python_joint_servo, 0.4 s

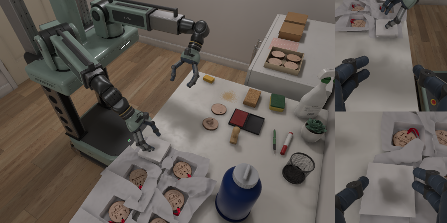R joints 19 80 6 21 -42 48, 611 -297 79, 67 3 -74, 17 -98 11, 68, tips 0 -44 146, 12 42 147, -12 41 146. L joints -1 92 132 48 -92 0, 596 -20 189, -2 -74 -67, -100 4 -1, 69, tips 0 43 146, 12 -43 147, -12 -42 147. Torso joints 569. Camera 955 -749 846, -35 59 -73, 87 49 -3
right.servo_j([0.324, 1.389, 0.006, 0.371, -0.724, 0.843])
right.gripper.move(0.068)
right.move_thumb(0.000, -0.044, 0.146)
right.move_index(0.012, 0.042, 0.147)
right.move_middle(-0.012, 0.041, 0.146)
left.servo_j([-0.016, 1.598, 0.132, 0.837, -1.600, 0.002])
left.gripper.move(0.069)
left.move_thumb(0.000, 0.043, 0.146)
left.move_index(0.012, -0.043, 0.147)
left.move_middle(-0.012, -0.042, 0.147)
torso.move(0.569)

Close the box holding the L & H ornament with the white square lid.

right.servo_j([0.325, 1.474, 0.004, 0.342, -0.805, 0.885])
right.gripper.move(0.069)
right.move_thumb(0.000, -0.044, 0.145)
right.move_middle(-0.012, 0.042, 0.146)
left.servo_j([-0.016, 1.597, 0.132, 0.837, -1.600, 0.002])
left.move_thumb(0.000, 0.044, 0.146)
left.move_middle(-0.012, -0.043, 0.147)
